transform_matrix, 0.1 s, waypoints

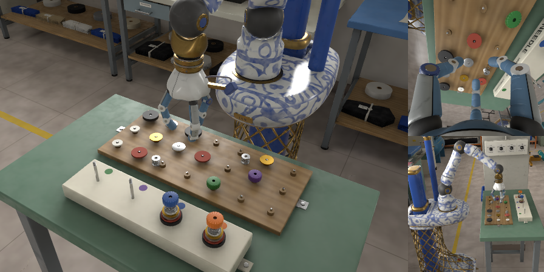R 482 10 987, 1 -1 -100, 97 -24 1, 53, tips 0 -35 147, 30 17 147, -30 18 147. Base. Camera 1065 374 1498, -69 -38 -62, -50 87 2
matrix: 0.235 0.972 0.010 0.482 0.972 -0.235 -0.007 0.010 -0.004 0.011 -1.000 0.987; gripper: 0.053; thumb: 0.000 -0.035 0.147; index: 0.030 0.017 0.147; middle: -0.030 0.018 0.147
base: 0.000 0.000 0.000

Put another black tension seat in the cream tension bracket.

matrix: -0.452 0.892 0.000 0.409 0.892 0.452 -0.015 -0.021 -0.013 -0.006 -1.000 0.960; gripper: 0.052; thumb: 0.000 -0.034 0.147
